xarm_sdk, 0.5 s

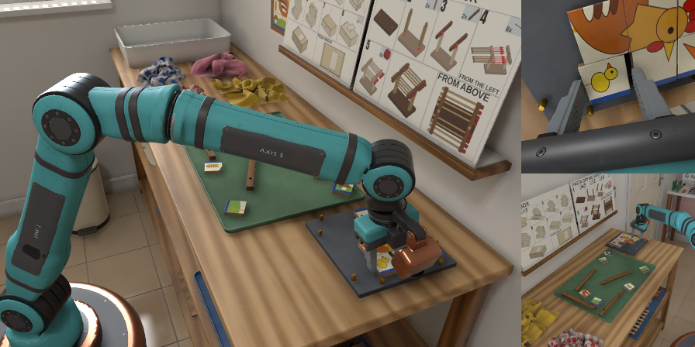R 646 -598 34, 16 -4 -99, 95 -28 17, 52. Camera 69 -945 646, 51 67 -55, 80 -61 0
arm.set_servo_cartesian([645.7, -598.1, 34.3, 170.3, -0.2, 73.6])
arm.set_gripper_position(399)

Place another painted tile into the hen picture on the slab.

arm.set_servo_cartesian([652.6, -599.7, 33.6, 170.1, -0.2, 73.6])
arm.set_gripper_position(398)
